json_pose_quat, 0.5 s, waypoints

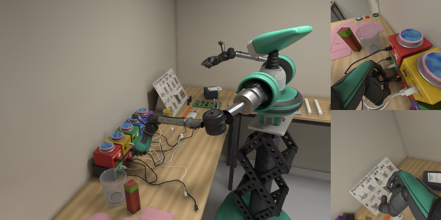R 552 -242 361, 51 72 -47, 76 -63 -16, 16, tips 17 25 107, 17 69 108, 7 44 74, -10 40 66, -21 39 60. L 519 585 95, 49 -12 -86, 23 -94 26, 0, tips 18 -37 106, 20 -53 108, 6 -45 62, -10 -43 56, -22 -42 50. Base. Camera -290 1421 895, 53 -73 -43, -82 -57 -4
{"right": {"position": [0.552, -0.242, 0.361], "rotation": [0.280, -0.794, -0.323, -0.432], "gripper": 0.016, "thumb": [0.017, 0.025, 0.107], "index": [0.017, 0.069, 0.108], "middle": [0.007, 0.044, 0.074], "ring": [-0.010, 0.040, 0.066], "little": [-0.021, 0.039, 0.060]}, "left": {"position": [0.519, 0.585, 0.095], "rotation": [0.100, 0.954, 0.147, 0.241], "gripper": 0.000, "thumb": [0.018, -0.037, 0.106], "index": [0.020, -0.053, 0.108], "middle": [0.006, -0.045, 0.062], "ring": [-0.010, -0.043, 0.056], "little": [-0.022, -0.042, 0.050]}, "base": [0.000, 0.000, 0.000]}

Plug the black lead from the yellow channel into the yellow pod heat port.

{"right": {"position": [0.552, -0.243, 0.361]}, "left": {"position": [0.525, 0.587, 0.097], "rotation": [0.097, 0.953, 0.154, 0.242], "thumb": [0.018, -0.044, 0.103], "index": [0.021, -0.046, 0.104], "ring": [-0.010, -0.044, 0.055], "little": [-0.021, -0.042, 0.050]}}
